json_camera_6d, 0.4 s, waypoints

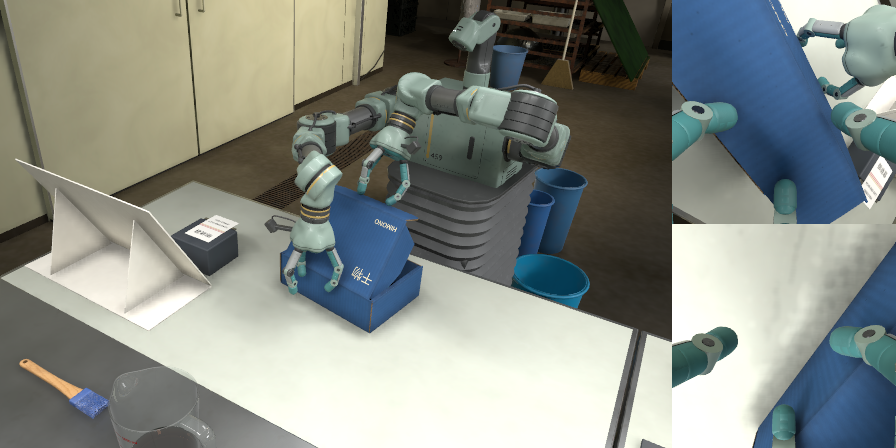R -60 122 1246, -11 90 42, 65 -25 72, 72, tips 0 -44 146, 38 22 146, -39 22 147. L 80 -72 1295, -40 92 2, -50 -20 -84, 72, tips 0 44 147, 38 -22 146, -38 -21 147. Base. Camera 803, 4 -87 -49
{"right": {"position": [-0.060, 0.122, 1.246], "rotation": [-0.752, -0.350, 0.558, 0.650, -0.254, 0.716], "gripper": 0.072, "thumb": [0.000, -0.044, 0.146], "index": [0.038, 0.022, 0.146], "middle": [-0.039, 0.022, 0.147]}, "left": {"position": [0.080, -0.072, 1.295], "rotation": [0.770, 0.347, -0.536, -0.497, -0.201, -0.844], "gripper": 0.072, "thumb": [0.000, 0.044, 0.147], "index": [0.038, -0.022, 0.146], "middle": [-0.038, -0.021, 0.147]}, "base": [0.000, 0.000, 0.000]}

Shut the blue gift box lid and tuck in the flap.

{"right": {"position": [-0.059, 0.122, 1.248], "rotation": [-0.752, -0.350, 0.559, 0.651, -0.256, 0.715], "gripper": 0.072, "thumb": [0.000, -0.043, 0.146], "index": [0.038, 0.022, 0.146], "middle": [-0.038, 0.022, 0.147]}, "left": {"position": [0.078, -0.033, 1.313], "rotation": [0.759, 0.351, -0.548, -0.508, -0.206, -0.836], "gripper": 0.071, "thumb": [0.000, 0.044, 0.146], "index": [0.038, -0.022, 0.146], "middle": [-0.036, -0.023, 0.146]}, "base": [0.000, 0.000, 0.000]}
